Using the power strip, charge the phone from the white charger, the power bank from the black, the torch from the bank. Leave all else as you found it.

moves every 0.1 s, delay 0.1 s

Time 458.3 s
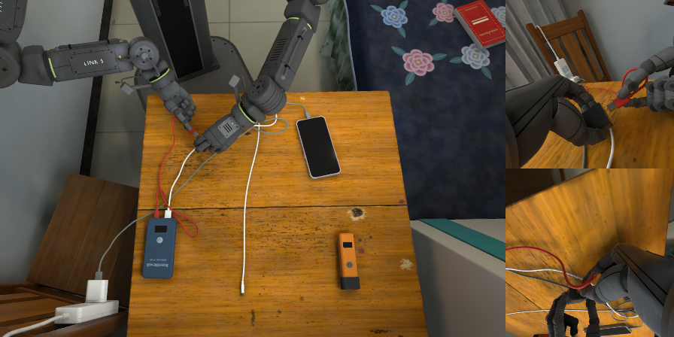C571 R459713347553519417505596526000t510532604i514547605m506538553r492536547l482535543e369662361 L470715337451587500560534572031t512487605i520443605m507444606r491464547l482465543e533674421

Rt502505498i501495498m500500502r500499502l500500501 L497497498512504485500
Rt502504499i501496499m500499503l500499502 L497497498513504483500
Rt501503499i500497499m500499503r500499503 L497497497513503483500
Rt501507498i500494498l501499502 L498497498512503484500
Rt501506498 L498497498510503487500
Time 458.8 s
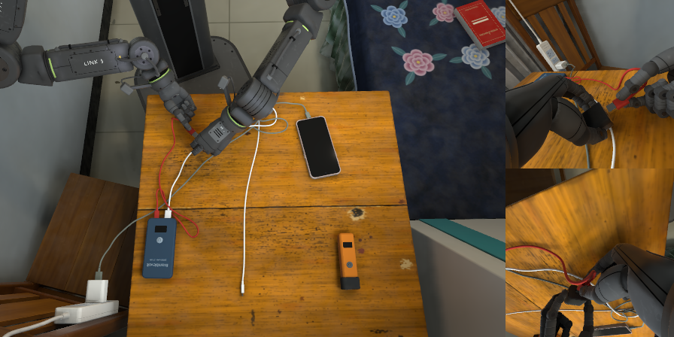C571 R459713347553519417505596526000t511532604i514548606m506537556r492535549l482534545e369662361 L469714337468594515568511573031t513487605i520443605m507444605r491464547l482465543e534668411

Rt501505499i501495499 L498497499508502490500
Rm500500501
hold
Rt501504499i501496499
Rt501503499m500500501r500500501l500500501 L500499501500501499500
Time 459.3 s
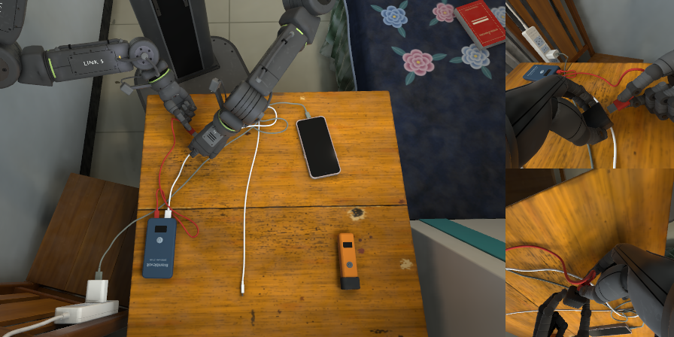C571 R459713347553520418505596526000t511532605i514548606m506536557r492535551l482533546e369662361 L469714336481595525570495571031t513487605i520443605m507444605r491464547l482465543e532664405

Ri500497499
Rm500500502l500500501
Rt501502499i500498499r500499501l500500501
Rr500499502l500500501 L499500501500501500500
Rm500500501 L498500501500502500500
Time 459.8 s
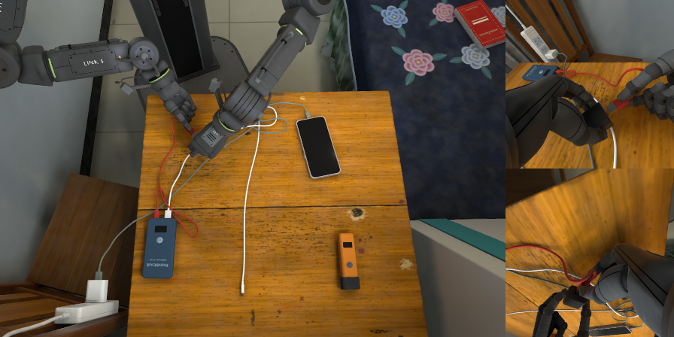C571 R459713347553520417505596526000t511531604i513548606m506536559r492534552l482533547e369662361 L469714336482595526570494571031t513487605i520443605m507444605r491464547l482465543e531664404

Rt500504499i500497499l500500501 L497500501499503500500t501475494m498512495
Rt501509498i501492498r500500499l501500500
Rt501513496i502488495m500500497r500500498l500500498
Rt501512496 L499499501500501500500
Rt501508498i502491497r500500498l500500498
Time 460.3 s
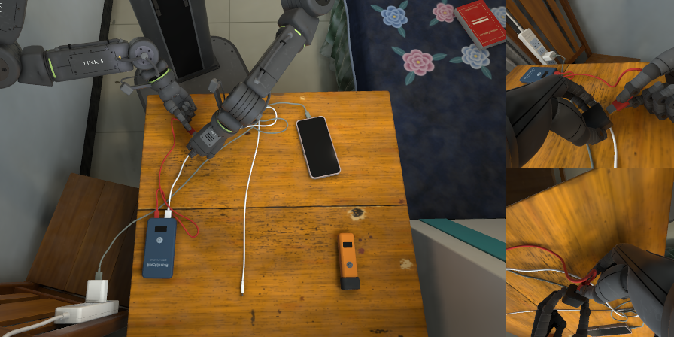C571 R459713347553519418505596526000t511532604i513548606m506536559r492534553l482533548e369662361 L468714336483595525572494569031t513487605i520443605m505444605r491464547l482465543e531664404

Rt501506498i501493498m500500497r500500498l501501498
Rt502506498i501494498
Rt501504499i500496499m500501499r499501499l500501499
Rm500500501l500500501
Rt501503499i500497499m500500502r500501501 L500499502
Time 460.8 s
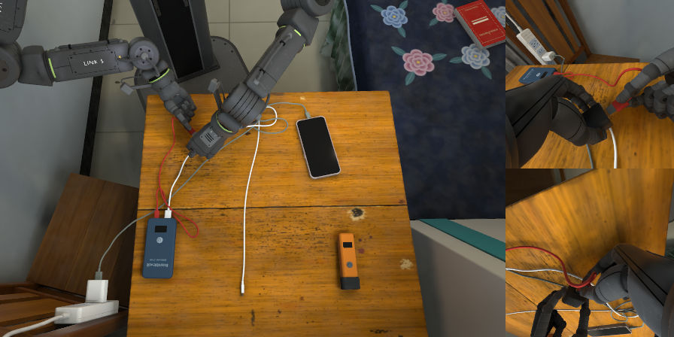C571 R459713347553520418505596526000t510532604i514548606m506537555r492534550l482534545e369662361 L468714336483595526573494568031t513487605i520443605m505444605r491464547l482465543e531664404

Rm500500503r500500502l500499502
Rt502503499i501497499r500500502 L500498503
Rm500500502r500500502l500499502
Rt501504499
Rt500505499i500495499
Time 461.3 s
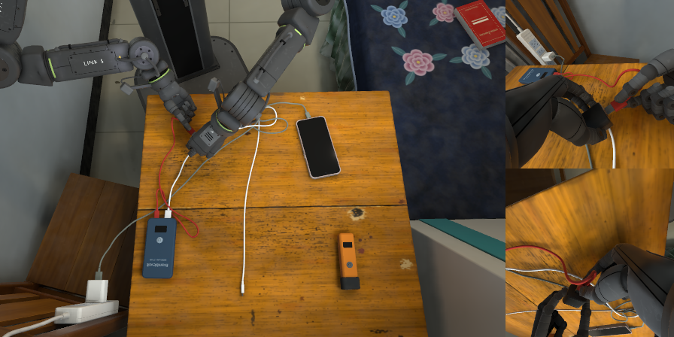C571 R459713347553519418505596526000t511531604i514548606m506537559r492534552l482533547e369662361 L468713337483595526573494568031t513487605i520443605m505444605r491464547l482465543e531664404

Rt500506498i500495498m500500499r500500499l501500499
Rt501505499
Rt501504499i501496499 Lt500475494i499511497m500512495
Ri501496499
Rt501505498i501495498 L499499501
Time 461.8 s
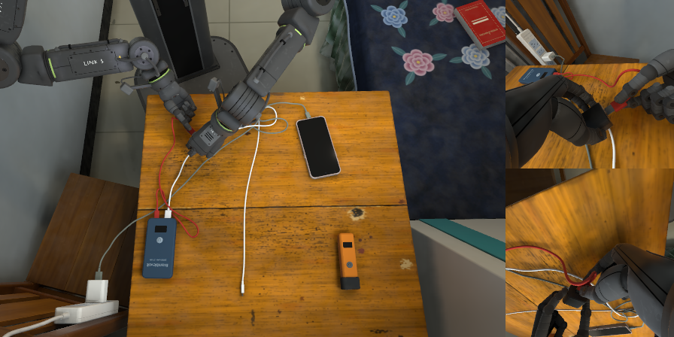C571 R459713347553519418505596526000t510532605i513548605m506537558r492534552l482533547e369662361 L468713337483595526573494568031t512487605i520443605m505444605r491464547l482465543e531664404

Rt501504499
Ri500497499 L498499502
Rt501507498i501494498 L498499503
Rt502512496i502489496m500500499r500500499l500501499 L497499503t503475494
Rt502513495i502486495m500500498r500500498 L497499503
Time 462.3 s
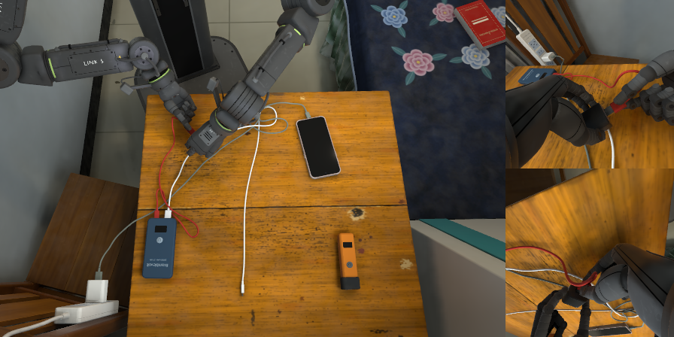C571 R459713347553520418505596526000t510532604i514548605m506537558r492534552l482533547e369662361 L467713337483595526573494568031t510486605i520443605m506443605r491464547l482465543e531664404

Rt502512496i502487496m500500497l500500498 L497499503
Rr500500498l500500498 L498499503
Rt502510497i501490496m500500498r500500498 Lt505475494
Rt502507498i500493497m500501498l500501499
Rt502505499i500494498r500501499
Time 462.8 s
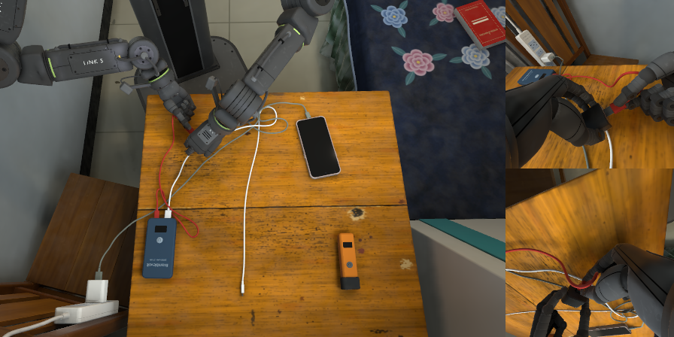C571 R459713347553520418505596526000t510532604i514547605m506537555r492534549l482534544e369662362 L467713338483595526573494568031t510486605i520443605m506443605r491464547l482465543e531664404

Rt502504499i501496499m500500501r500501500
Ri500496499m500499502r500500501l500500501
Rt501503499i500497499m500499503r500500502l500499502
Rm499500503r500500503l500499503 L500500501500500501500t506475494
Rt502502499i500498499m499500503r500500503 L502500499500500503500
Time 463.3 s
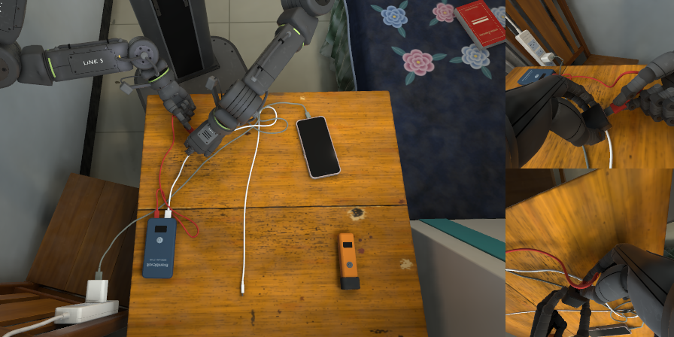C571 R459713347553520418505596526000t510532604i514548606m506537556r492535550l482534545e369662362 L467713338483595526573494568031t510486605i520443605m506443605r491464547l482465543e531664404

Rt502503499i500497499 L503501498500499504500
Rt502506499i501495499 L503501498500499505500
Rt501511497i501490497r500500499 L503501499
Rt502516494i503485494m500500498r500500498l501500498
Rt501512496i502488495
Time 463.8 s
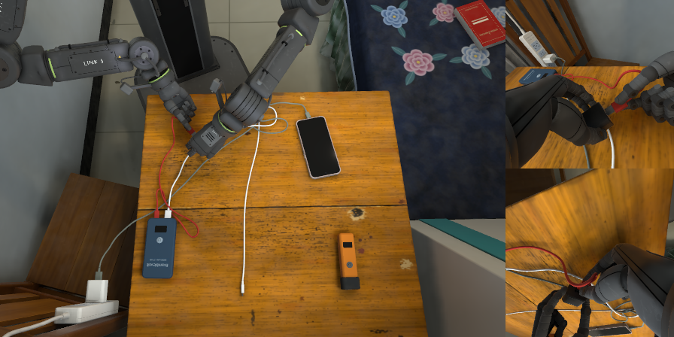C571 R459713347553520418505596526000t510532604i513548606m505537559r492535552l482533547e369662361 L467714337478594526572498569031t513487605i520443606m506444605r491464547l482465543e531665405

Rt501508497i501491497m500500497r500500498
Rt502506499i499494498r499500498l500501498
Rt503505499i500495498r499501498l500501499
Rt503504499r500501500
Ri501495498m500500501r500500501l500500501 Lt501475494
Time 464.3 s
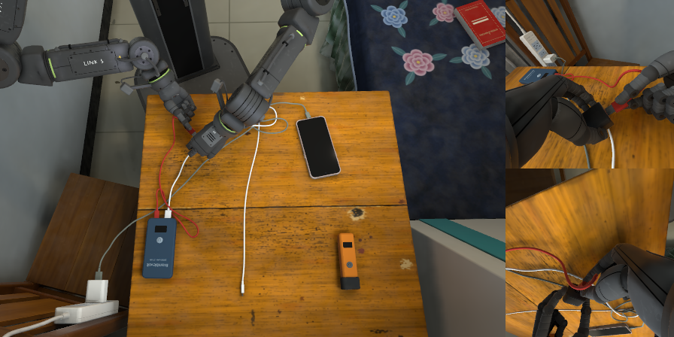C571 R459713347553519418505596526000t510532605i513548605m505537555r491535549l482534544e369662361 L468714337478594526572498569031t514487605i520443606m506444605r491464547l482465543e531665405

hold
Ri501497499m500500502r500499502l500499502 L500500501499501502500
Rt501505498i501496499 L500500501497503504500
Rt501507498i501494498 L500500501496503506500
Rt501508497i501492497m500500499r500501499l500500499 L500499502496503506500
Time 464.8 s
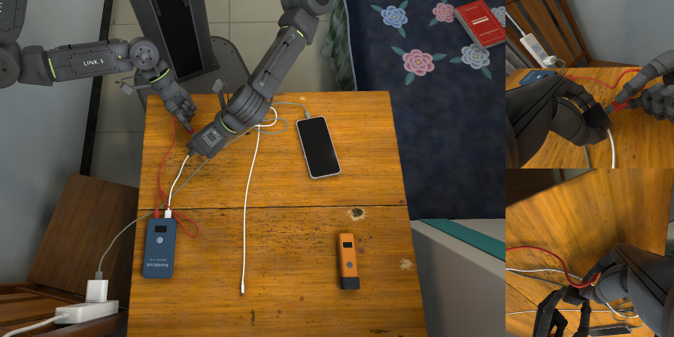C571 R459713347553519418505596526000t511532604i514548605m505537557r492534551l482534546e369662361 L468714337477594525573500568031t513487605i520443606m506444605r491464547l482465543e531665405

Rt501511496i501489496m500500498r500501498 L500499502497502505500
Rt502512496i502488496l501501498 L499499503
Rt502514495i502486494m500500498r500500498 L498499503
Rt503515495i502485494m500500498r500501498l500501498 L498499503
Rt503513496i502487495m500500498
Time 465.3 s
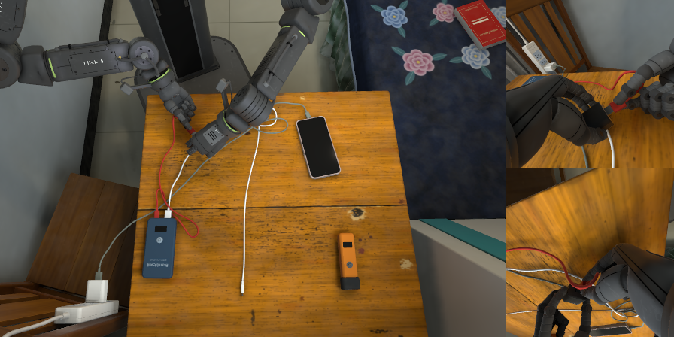C571 R459713347553520418505596526000t509533604i514547605m505537555r492535549l482534544e369662361 L467714337472593522575507566031t513487605i520443606m506444605r491464547l482465543e531667407

Rt504512496i502489496m500501498r500501498 L499499502
Rt503509497i501491497
Rt503507498i500493498
Rt503505499i501494498m500500501r500499501l500500501
Rt503504499i501495498m500499502r500499502l501500502
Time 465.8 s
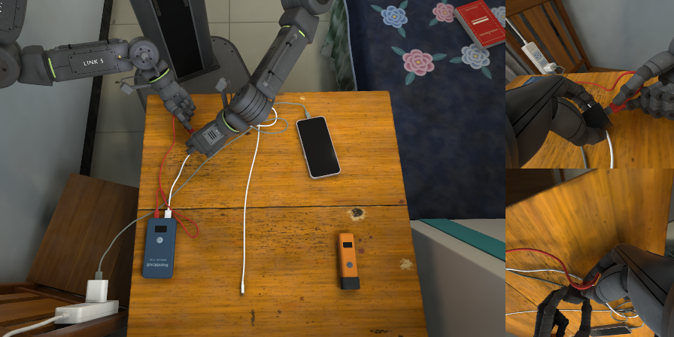C571 R459713347553520418505596526000t509533604i513548606m505538553r492536547l482535543e369662361 L467714338472593522575507566031t512487605i520443606m506444605r491464547l482465543e531667407

Rt502503499i500496499m500499503r500499503l501499502
Ri500497499m500499503r500499503l501499502
R501500500i500497499m500500503r500499503l500499502 L499499502
R502500499t502503499m500500503 L499499503500499500500
Rt502504499i501496499r500500502l500500502 L498499503500498500500e504499501
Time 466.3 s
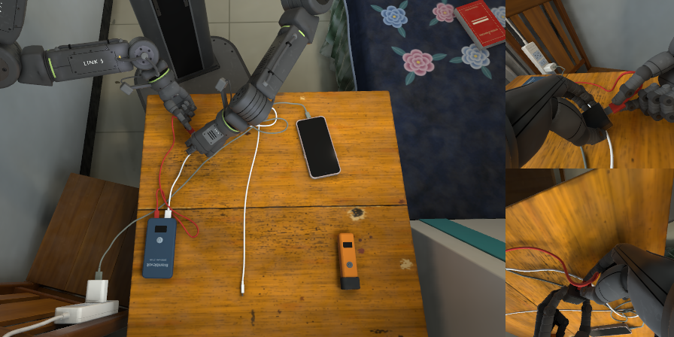C571 R459713347553520418505596526000t510532604i513548605m505537557r492534551l482533546e369662361 L467714338472593522575507566031t512487605i520443606m506444605r491464547l482465543e531667407

R502500498t502507498i501493498r499500500l500500501 L498499504500497500500
R502500498t502512496i502489496m500500498r500501498l500501499 L497499504500497500500
Rr500500498
Rt502510497m500500497r500500498l501501498 L497499503500498500500
R502499499r500500498l500501498 L498499503
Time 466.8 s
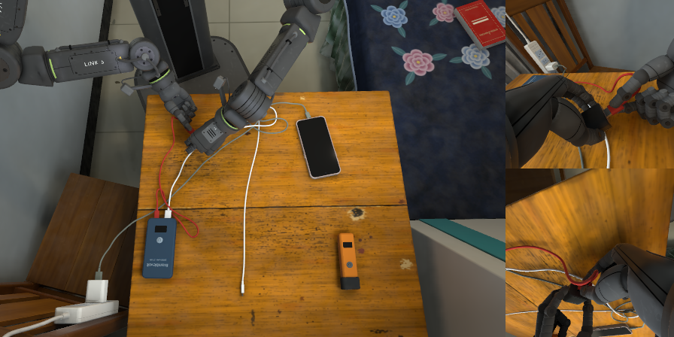C571 R460713346553520418505596526000t510532604i514547605m505537557r492535550l482534546e369662361 L466714338471593521573507568031t510486605i520443606m506443605r491464547l482465543e532667408

Rt502511497m500500498
hold
Rt502510497i501491497m500500498r500501498l500500499
Rt502508498i501493498m500501498 Lt507475494
Rt501505498i500495498m500501500r500501500 L499500501500501500500
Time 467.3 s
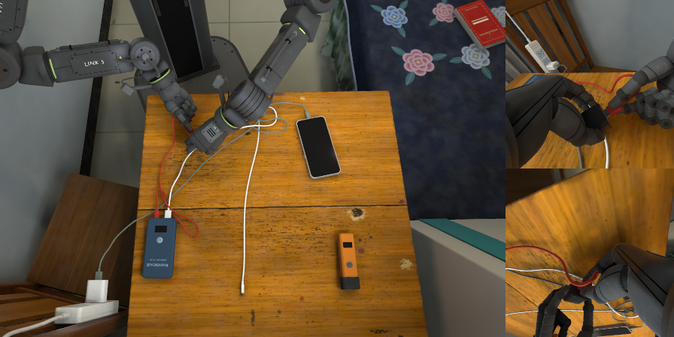C571 R460713346553520418505596526000t510532604i514548605m505537554r492535548l481535544e369662361 L466714339471593521572507569031t510486604i520443606m506443605r491464547l482465543e532667408

Rt501504499i500496499m500500502r500500502l501499501 L500500501500503500500
R501499500t501503499m500499503r500499503l501499502 L500499500499505500500
Rt502504499i501495499m500499503l501499503 L501499500499506500500
R500499501t501504499 L501500500499505500500
Rt501503499i500496498m500500502r500500501
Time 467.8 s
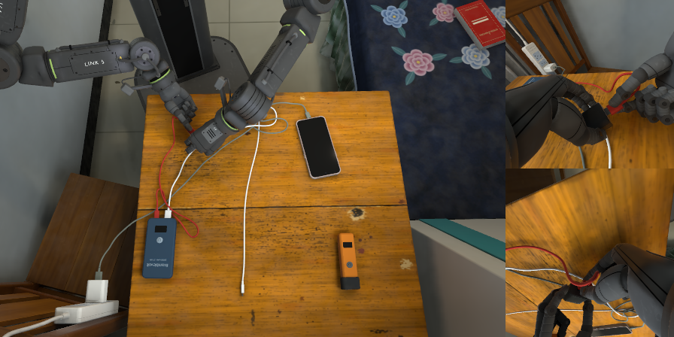C571 R460713346553520418505596526000t510532604i514548606m505537556r492535550l482534545e369662361 L466714338472594522575507566031t512486605i520443606m506443605r491464547l482465543e532666407

Ri500497499r500500501
Rm500500502r500500502l500500501 L500499501500501500500
Rt502505499i501495499
Rt502507498i501492497m500500499r499500500l500500499
Rt501506499i501494498r500500499l500500499
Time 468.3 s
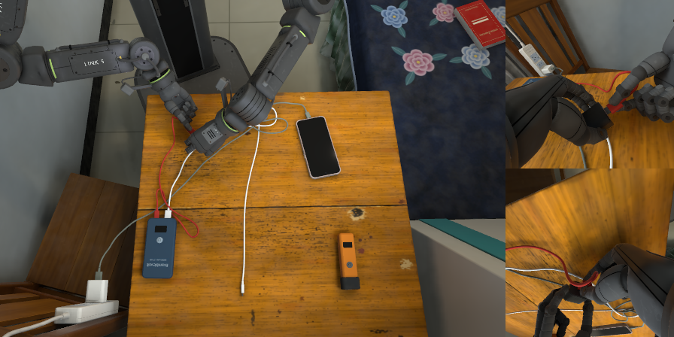C571 R460713347553520418505596526000t510532604i514548606m505537559r492535552l482534547e369662361 L466714338473594522577507564031t514487605i520443606m506444605r491464547l482465543e532666407

Rt500502499i500498499m500500499
Rt500499500i500501501m500500501r501500500l500500501
Ri500502500r500500501
Rt500498500i500502500 Lt501475494
Rt500497500i499503500
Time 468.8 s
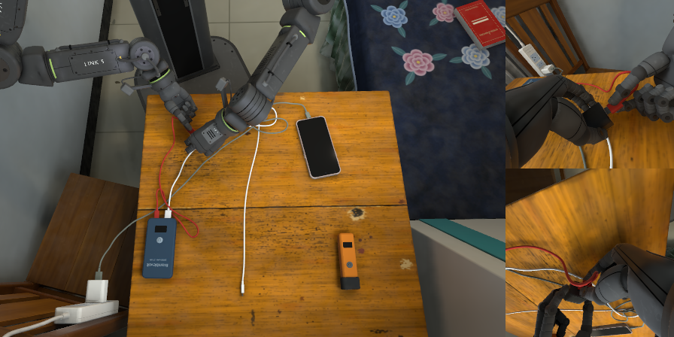C571 R460713346553519417505596526000t510531604i513549606m505537559r492535552l482534547e369662361 L466714338473594523577507564031t514487605i520443606m506444605r491464547l482465543e532666407

Rt500497500i499504500
Ri500503500
Rt502498500i500501500m500500502r500500501l500500501
Rr500500502
Rt502499500m500500502r500499502l500500501
Rm500500502r500500501l500500501
Rt501500500r500500501
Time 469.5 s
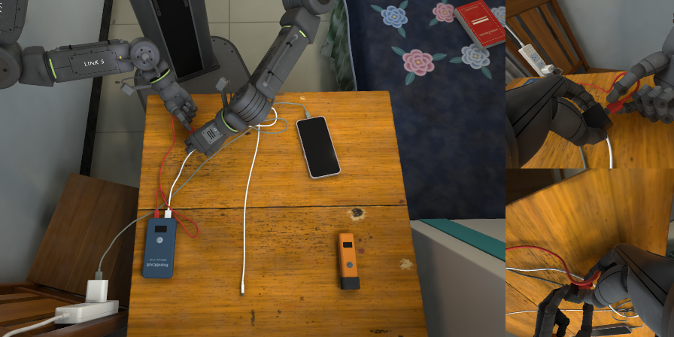C571 R460713346553519418505596526006t511527604i513553606m505537561r492535554l482534548e369662361 L466714338473594522577507564031t513487605i520443606m506444605r491464547l482465543e532666407

Rr500500501l501499501
Rl501499501
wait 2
R498499503
R496499506
R495498507
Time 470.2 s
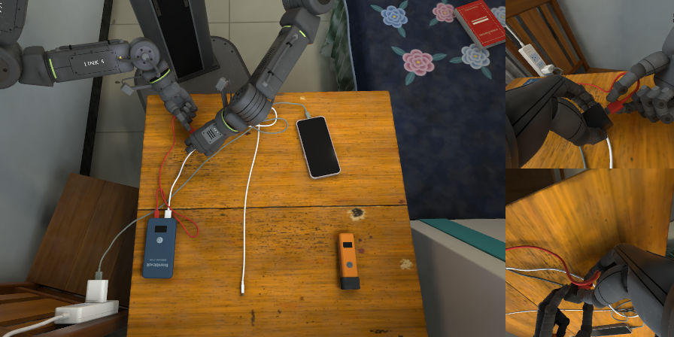C571 R460713346553519418505596526006t512526604i513553606m505537562r492534555l482533550e369662361 L466714338473594522577507564031t513487605i520443606m506444605r491464547l482465543e532666407

R495498507
R497498505
hold
hold
hold
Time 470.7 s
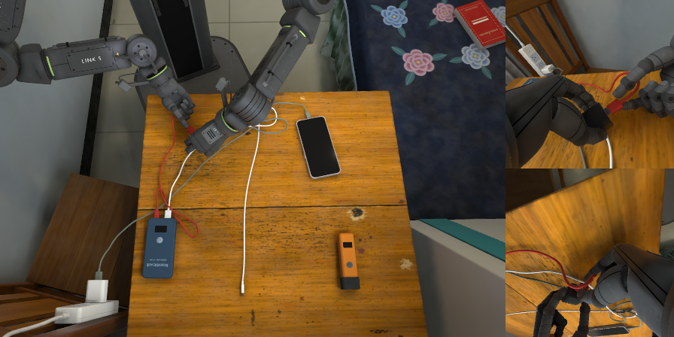C571 R458713349553520418505596526006t512526604i513553606m505537562r492534555l482533550e368662362 L466714338473594522577507564031t513487605i520443606m506444605r491464547l482465543e532666407

R500500501t500503500i500495500
Rt500505500i500493500 L500499500
Ri501493499
Rt500505500i501493499 Lt500475494
Rt500504500 L500498501
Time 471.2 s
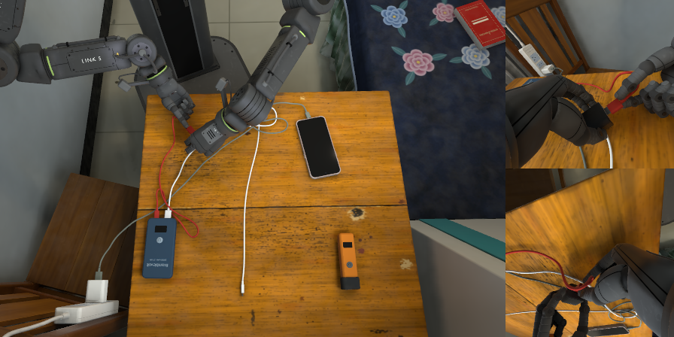C571 R458713349553520418505596526000t512530604i513548606m505537562r492534555l482533550e368662362 L466714338473594522577507564031t513487605i520443606m506444605r491464547l482465543e531666407

Rt501506498i502492497
Rt502519492i504480490m500500498r500500498l500500498 L500498501
Rt505532482i507467480m500500497
Rt505535480i507466477r500500497
Rt504527486i505473484m500500497l501500498
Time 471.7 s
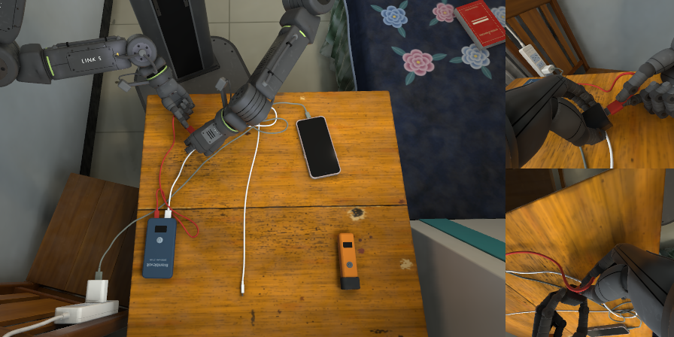C571 R458713349553520417505596526000t512533604i514543605m505537560r492534554l482533548e368662362 L466713338473594523577507564031t511487605i520443606m506444605r491464547l482465543e532666407

Rt503519492i503481491r500500498
Ri503481491m500500497r500500498l501500498
Rr500500498l500500498 Lt503475494
Rm500500497r500500498
L500499501
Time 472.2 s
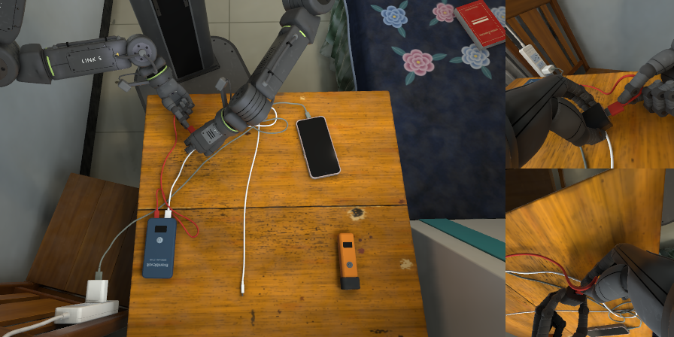C571 R458713349553520418505596526000t511535603i515542605m505537556r492534551l483533546e368662362 L466713338473594522577507564031t511486605i520443606m506444605r491464547l482465543e532666406

Rm500500498r499500498l500501498 L500499501500499500500
R501499500 L500499502500498500500
L499499503500496500500
R502500499t503516493m500501499r500501499l500501499 L498499503501495500500
R503500498t503518492i503480490 L497499504501494500500
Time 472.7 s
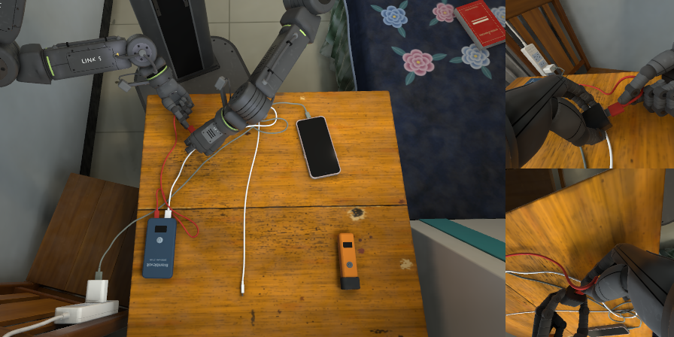C571 R458713349553520418505596526000t512536603i515542605m505537554r491534548l482534543e368662362 L466713338472594522575507566031t511486605i520443606m506443605r491464547l482465543e532666407

Rt504521490i504476487r500501499 L497499504501495500500
R503499498t505525487i505472483r500501499 L497499504501496500500t507475494
Rt506527484i506469480
Rt507530481i507466476r500501500 Lt510475494i499509497
Rt508533478i508463472
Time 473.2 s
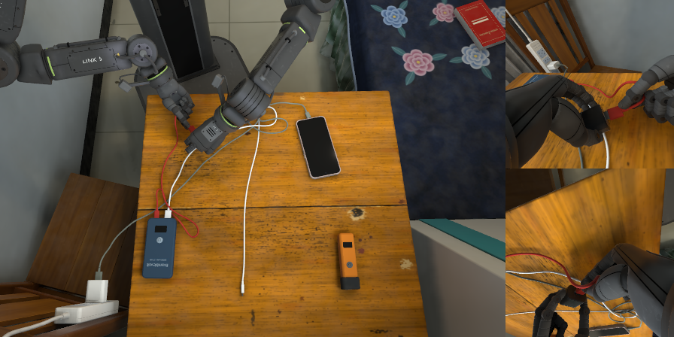C571 R458713349553520418505596527000t510538603i515542605m505538553r492535547l482535543e368662362 L466713338471593521571506570030t507486604i520444605m506443605r491464547l482465543e533667408

Lt512475494
hold
Rt509534476i509461469 Lt513470492i498510497m499514494
R503499497t509535474i510460467 L497500504500498500500t513458483i497517494m499520491
R503499496t509536473i510460466 L497500504501496500500t514452477i497521492m499523488
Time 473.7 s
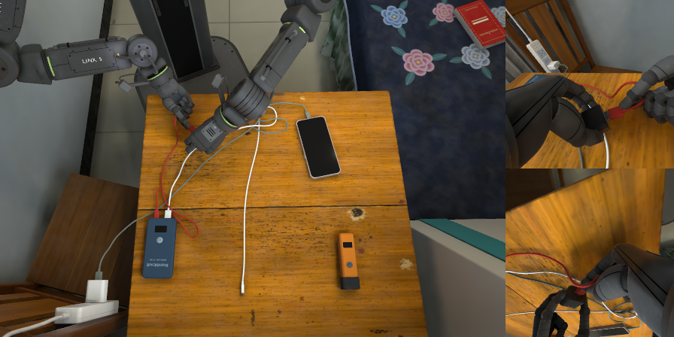C571 R458713349553520418505596527000t510539602i515543605m505538553r492536547l482535543e368662362 L466713339471593521571506570030t508487604i520445605m506444605r491464547l482465543e533667408

R504499495 L496500505501494500500m498524488
R505499494t509535474i510459466 L495499505501493500500t515452476
L495499506501493501500
R505499495 L494500506502494501500
R505499495
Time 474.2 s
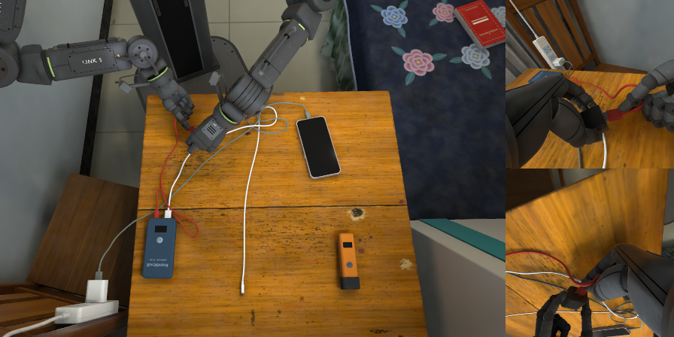C571 R458713348553520418505596527000t510540602i514544606m505538553r492536547l482535543e368662362 L466712339470594519565505576029t506486604i518445605m504443605r491464547l482465543e534667410

Lt511454478i499522490m500523489
hold
hold
Lt520455479i492517493m498526487
hold
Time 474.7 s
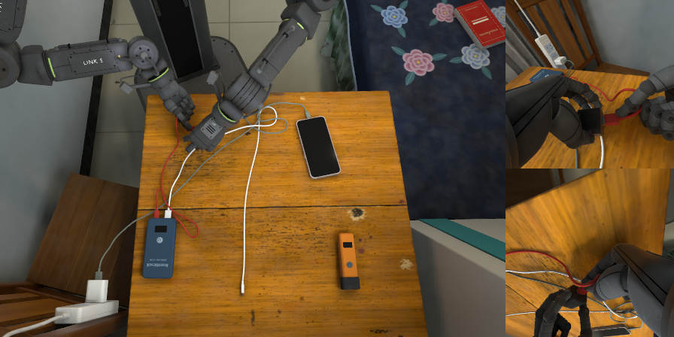C571 R459713348553520418505596527000t509541602i514544606m505538553r492536547l482535543e368662362 L465712339469593519563505577024t495482601i526451603m507442606r491464547l482465543e533668411

Rt509530479i509461470 Lt525460483i492514494m498524489
R502498498t508528482i508463474 L498501503500502500500t526462486i494514494m498523490
R501498499t508526483i508464476 L499501502499505500500t527463487i495514494m501522490
R500498501t507525485i507466478 L500501501499508500500t524462487i497514494m505520491
R499498502t507524486i507467479 L500501500499510501500t521463488i497514495m502518492
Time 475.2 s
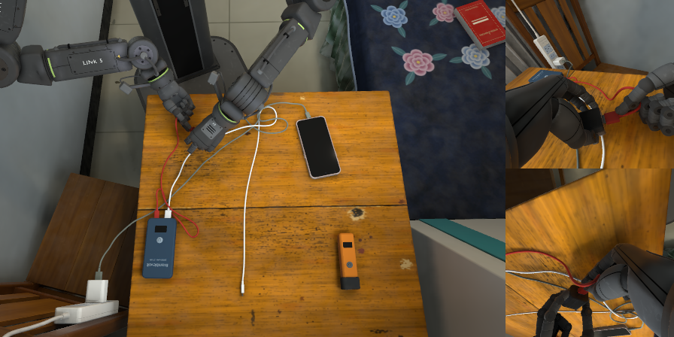C571 R458713348553520418505596527000t509540602i514544606m505538553r492536547l482535543e368662362 L466713339470593519566505575029t502486603i520446605m505443605r491464547l482465543e534668410

R499498502 L500501499499511501500t518464488
R499498503t507524486i506468480 L501501499499510501500t516464488
R499498503t507523487i506469481 L501500498499508501500t513465488m500516493
R500498504 L501500499499506500500t510465489m500514494
hold
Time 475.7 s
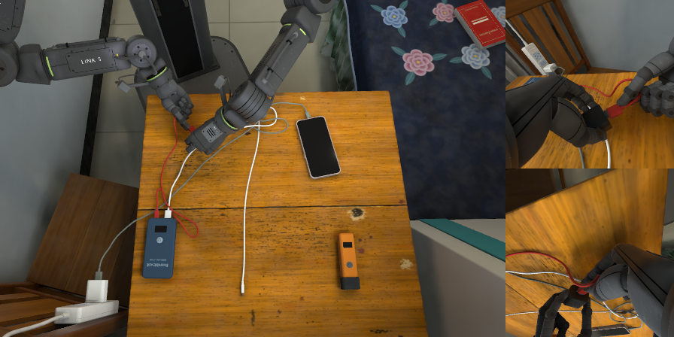C571 R458713348553520418505596526000t510539602i515543606m505538553r492536547l482535543e367662362 L466713339472593522575507566030t512488605i519445605m504445605r491464547l482465543e532666408

R500499503 Lt505465489i498515495
Ri506470482
Lt503465489
hold
Ri506471482 Lt503466489
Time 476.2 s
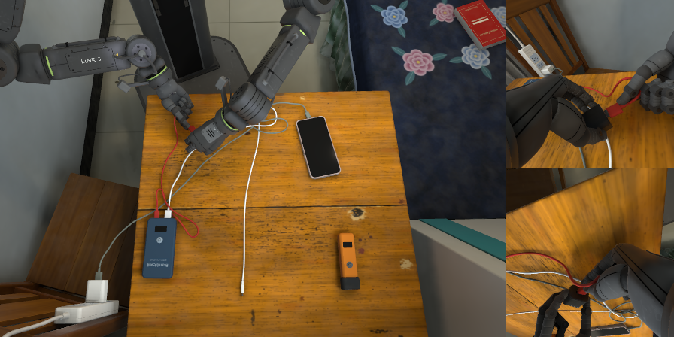C571 R458713348553520417505596526000t509539602i515542605m505538553r492536547l482535543e367662362 L466713339473594523577507564030t512488605i519445605m504445605r491464547l482465543e532666407

Rt506517492i504478488m500500502r500500501l500500501
Rt505502498i501494496m500499506r500499503l501499504 Lt502466490i499514495
Rt504490502i499508500r500498507l500499504
Rt504489502i498511501m500500505r500499504l500499505
Ri498509501m500500505l500499504
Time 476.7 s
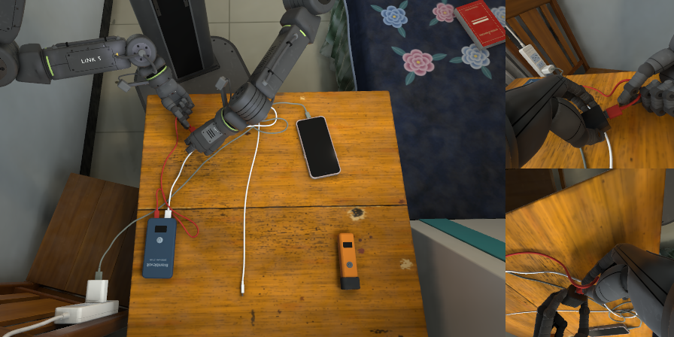C571 R458713349553520418505596526000t511534603i514545605m505537558r492534552l482534546e367662362 L466713338473594522577507564030t509487604i520444605m504444605r491464547l482465543e532666407

Rm500500502r500500502
Rm500500502 Lt503467490
hold
Rr500500501
Rr500500501
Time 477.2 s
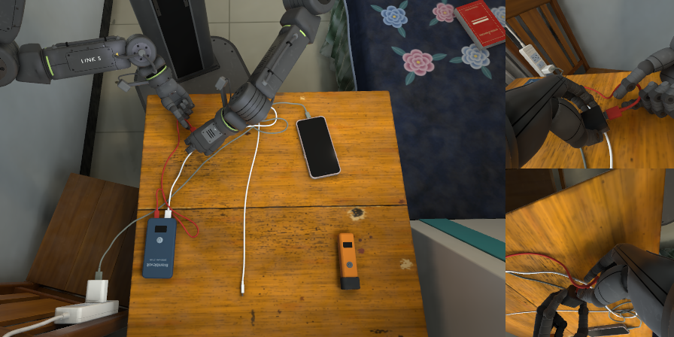C571 R458713349553520418505596526005t513527605i513552605m505537562r492534555l482533550e367662362 L466713338473594522577507564030t507487604i520445605m504444605r491464547l482465543e532666407

hold
hold
R501500502
R502500502
R503500502
R503500502
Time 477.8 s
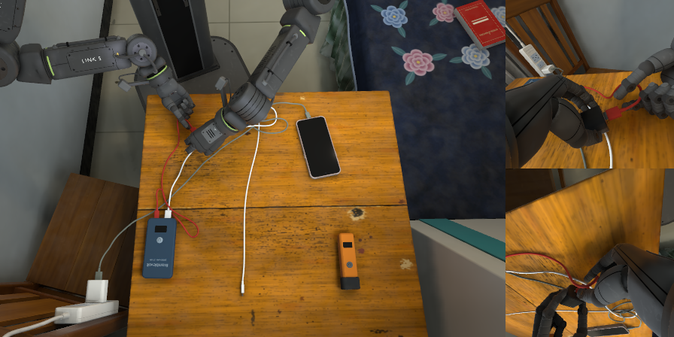C571 R458713349553519417505596526005t513527605i513552605m505537562r492534555l482533550e368662362 L466713338473594522577507564030t506486604i520445605m504444606r491464547l482465543e532666407

hold
hold
Lm501516493
hold
hold
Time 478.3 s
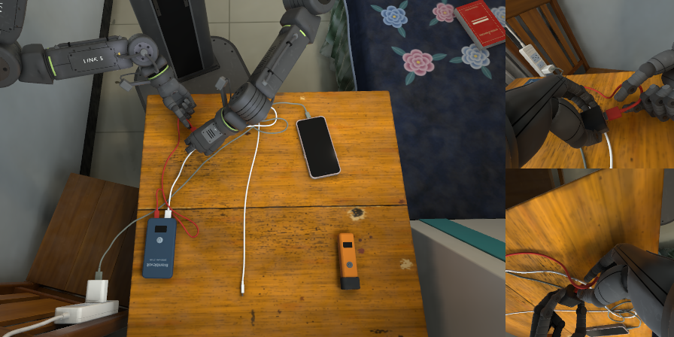C571 R459713349553519417505596526005t513527605i513552605m505537562r492534555l482533550e368662362 L466713338473594522577507564030t505486604i520445605m505443606r491464547l482465543e532666407

R496499508t500499500
R491497515501500500500t500494500i500506500
R485493523504500500500t500488500i500512500
R482487528509500499500t500485500i500515500
R481482529515500499500
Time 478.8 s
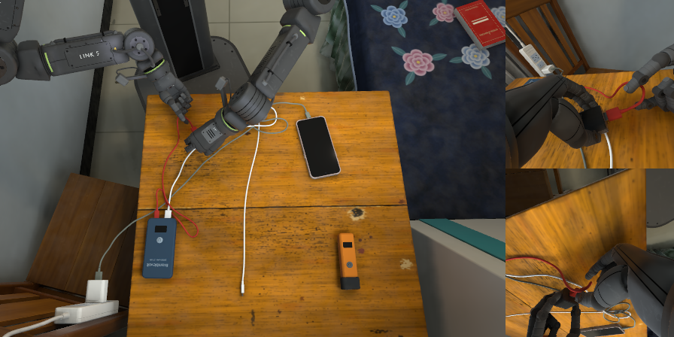C571 R456712354553521418505596529017t513519605i513560606m505537562r492534555l482533550e366662364 L466713338473594522577507564029t504486604i521445605m507443606r491464547l482465543e532666407

R481480527521500499500
R483482521524500498500 Lt509467491
R484485515526500498500
R485489510527500498500
R485491508527500498500 L500499501500499500500
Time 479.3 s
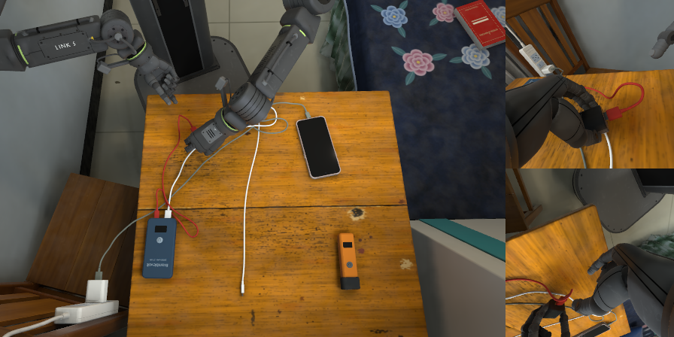C571 R448706363554543428507583555029t513510605i513568605m505537562r492534555l482533550e357654363 L466713338473594522577507564029t505486604i521445605m507443606r491464547l482465543e532666407

R485491507527500498500 L500499504500496500500
R485491507527500498500 L499500508500492499500
R485491507528500498500 L497500512501487499500
R485493506528500498500 L495500516501483498500
R486497501527501498500 L494500519501479498500t509467491
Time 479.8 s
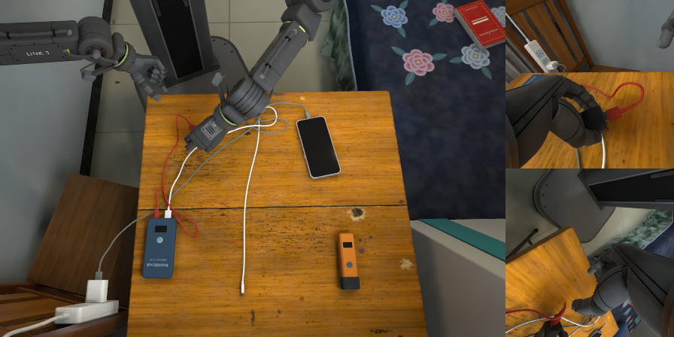C571 R442704367555566449509557582029t513510605i513568605m505537562r492534555l482533550e349640361 L466713340472594520570505571029t505486604i521445605m507443606r491464547l482465543e533667409

R487501496527501498500 L493500521501477498500
R487504492527501498500 L493499522501476498500
R487507489526501498500 L493499522501475498500
R488507489525501498500 L493499522501475498500
R490507490523501498500 L493500522501474498500
